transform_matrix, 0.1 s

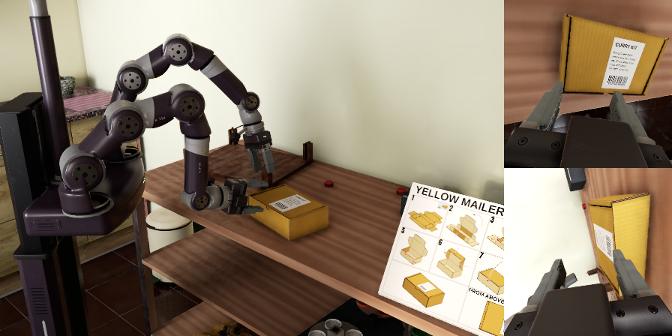R 505 48 145, 79 55 -25, -21 -14 -97, 70. L 517 217 170, 21 -15 -97, 54 -81 24, 70. Base. Camera 538 -1521 845, -3 93 -36, 100 2 -3
right matrix: 0.571 -0.206 0.795 0.505 -0.821 -0.140 0.554 0.048 -0.003 -0.968 -0.249 0.145; gripper: 0.070
left matrix: 0.817 0.537 0.208 0.517 0.570 -0.808 -0.151 0.217 0.087 0.242 -0.966 0.170; gripper: 0.070
base: 0.000 0.000 0.000

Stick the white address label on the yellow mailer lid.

done
